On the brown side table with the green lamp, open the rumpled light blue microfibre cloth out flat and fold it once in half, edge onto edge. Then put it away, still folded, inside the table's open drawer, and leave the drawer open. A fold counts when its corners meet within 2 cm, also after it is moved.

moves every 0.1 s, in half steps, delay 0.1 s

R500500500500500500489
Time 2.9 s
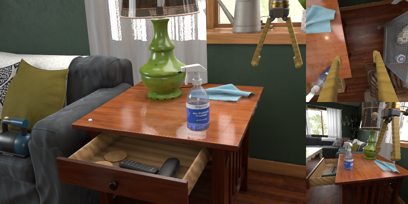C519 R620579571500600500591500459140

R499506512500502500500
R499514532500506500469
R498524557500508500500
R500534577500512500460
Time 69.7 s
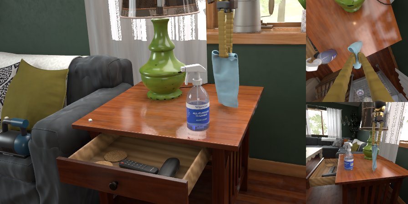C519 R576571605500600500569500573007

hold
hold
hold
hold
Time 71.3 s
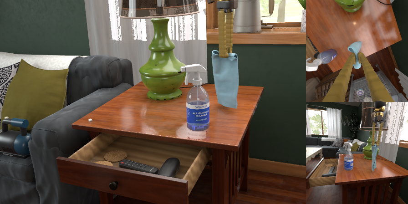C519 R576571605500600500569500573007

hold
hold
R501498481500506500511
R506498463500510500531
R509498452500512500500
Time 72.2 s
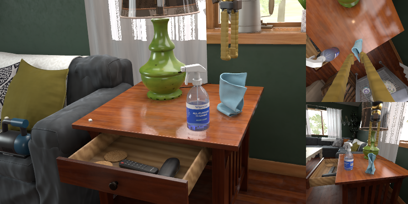C519 R578571589500600501578499562036

R503498394497526499500
R499498390497528499500
R493498391497528499500
R485498393498528501500
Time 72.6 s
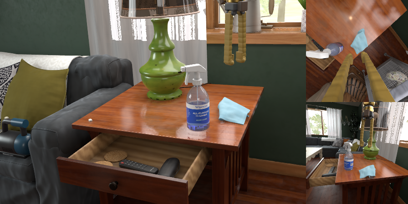C519 R578571567500600501589499545038

R476500393498528501500
R464498397497528499500
R455500402496528500500
R442500411496528502500
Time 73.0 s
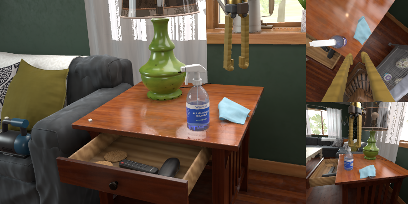C519 R572571544501600501597499525038

R431498419498528501500
R418498430498528501500
R409500442496526502500
R400500460496526502500
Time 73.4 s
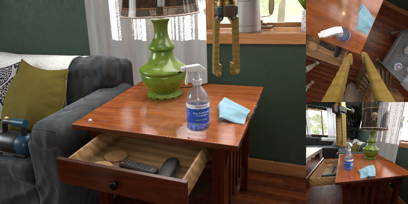C519 R556571527501600501600499504038

R394500474497526504500
R392500487499528503500
R391504494499528503500
R398518495499528503500
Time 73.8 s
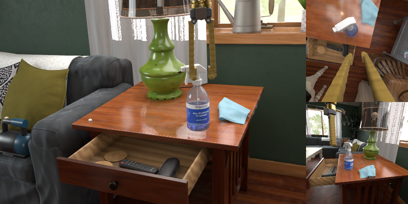C519 R534571522502600501599498484038

R410536488499528503500
R431558480499524503500
R448570478500518504500
R450576483500516504500
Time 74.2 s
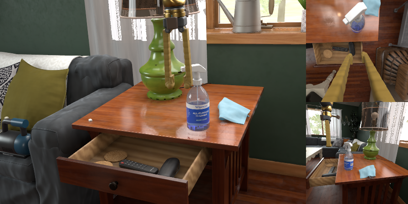C519 R516581519502600500594498466038

R444572493499514503500
R434560507
R427546520
R424540531
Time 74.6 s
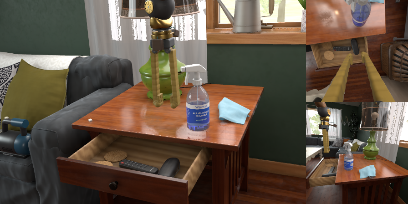C519 R503595519502600500591498459038

R421538535
R421540535
R421544535
R423548534
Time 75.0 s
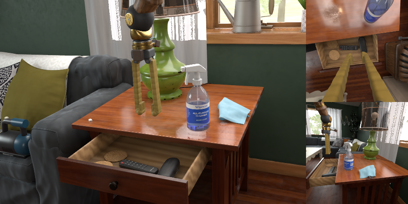C519 R487604526502600499591498459038

R424552531502500504500
R429554528
R435556527
R439560525
